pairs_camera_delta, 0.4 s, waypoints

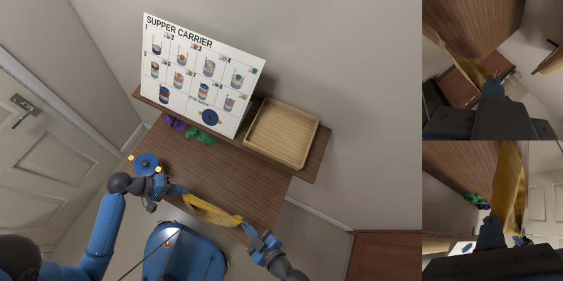R 124 298 716, -44 -36 83, -67 74 -3, 2. L -103 187 759, 82 23 53, 52 -69 -51, 2. Base. Camera 1037, 2 -40 -92

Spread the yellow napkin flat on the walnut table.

R: position x=+16 y=-8 z=+39 rotation rx=-0.8 ry=+7.5 rz=-1.4 grip=+3 | L: position x=+18 y=-8 z=+40 rotation rx=+3.0 ry=-5.8 rz=-2.4 grip=-2 | base forward=+0 left=+0 turn_left=+0.0
